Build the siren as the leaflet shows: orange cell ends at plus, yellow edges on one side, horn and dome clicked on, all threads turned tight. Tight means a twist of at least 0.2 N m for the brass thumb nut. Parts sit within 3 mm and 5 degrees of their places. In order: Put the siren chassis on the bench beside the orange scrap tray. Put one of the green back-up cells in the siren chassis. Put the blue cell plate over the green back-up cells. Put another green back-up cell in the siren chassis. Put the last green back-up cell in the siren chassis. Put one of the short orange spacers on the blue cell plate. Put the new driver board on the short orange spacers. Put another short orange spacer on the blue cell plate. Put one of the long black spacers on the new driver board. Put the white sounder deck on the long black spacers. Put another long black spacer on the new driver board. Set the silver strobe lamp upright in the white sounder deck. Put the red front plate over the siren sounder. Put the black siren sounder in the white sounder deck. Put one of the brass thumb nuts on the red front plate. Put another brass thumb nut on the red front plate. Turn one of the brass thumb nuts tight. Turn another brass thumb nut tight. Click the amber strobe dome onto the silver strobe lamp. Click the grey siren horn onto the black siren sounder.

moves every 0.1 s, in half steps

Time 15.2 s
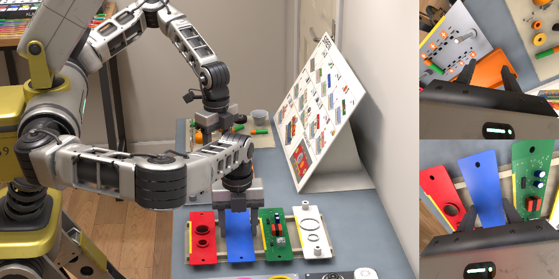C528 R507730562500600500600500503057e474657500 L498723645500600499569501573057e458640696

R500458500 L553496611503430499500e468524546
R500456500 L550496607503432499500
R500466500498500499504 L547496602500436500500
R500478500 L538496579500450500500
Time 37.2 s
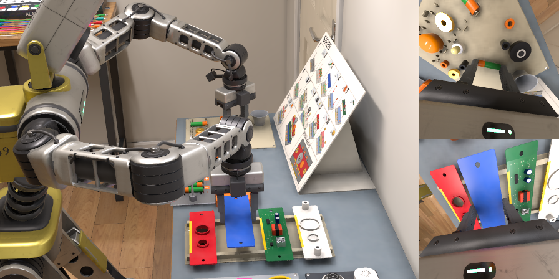C528 R507721562500600500600500503057e473653499 L510730690500600499579501561049e445654713

L500494500
L499468494500502500500
L495442482500504500500
L484448445500514500500e495472497
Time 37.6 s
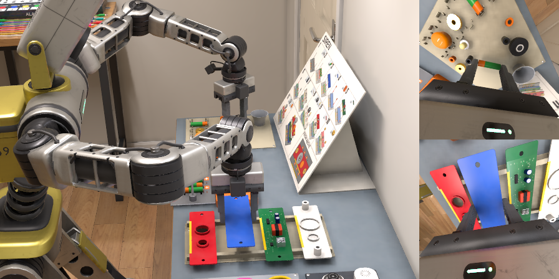C528 R507721562500600500600500503057e473653499 L509722687500600499580500560049e444651713

L471472408500524500500e508474488
L465492389500530500500
L463500385500532500500
L463502385500532500500
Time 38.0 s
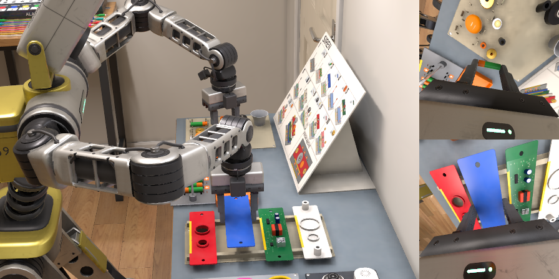C528 R507721562500600500600500503057e473653499 L501720664500600500592500540049e447647710

L464502386500532500500
L464502386499530502500e545486456
L459504390499530502500e544482450
L447502403497530501500
